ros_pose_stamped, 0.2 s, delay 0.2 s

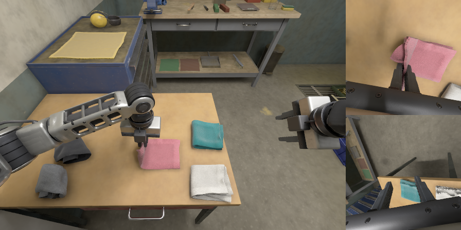R 376 -312 997, 50 0 -87, -87 -1 -50, 50. L 393 103 888, 0 11 -99, 2 -99 -11, 8. Base. Head 0 49. Camera 118 0 1347, 66 0 -75, 0 -100 0
right_pose: {position: {x: 0.3757, y: -0.3115, z: 0.9970}, orientation: {x: -0.688, y: 0.678, z: -0.185, w: 0.182}}
right_gripper: {position: 0.0500}
left_pose: {position: {x: 0.3926, y: 0.1031, z: 0.8883}, orientation: {x: -0.998, y: -0.008, z: -0.001, w: 0.056}}
left_gripper: {position: 0.0076}
base: {forward: 0.0000, left: 0.0000, turn_left: 0.000}
head: {pan: -0.001, tilt: 0.851}

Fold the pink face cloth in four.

right_pose: {position: {x: 0.3758, y: -0.3116, z: 0.9970}, orientation: {x: -0.688, y: 0.678, z: -0.184, w: 0.182}}
left_pose: {position: {x: 0.3930, y: 0.0597, z: 0.8847}, orientation: {x: -0.993, y: -0.009, z: -0.001, w: 0.121}}
left_gripper: {position: 0.0053}
head: {pan: -0.003, tilt: 0.853}
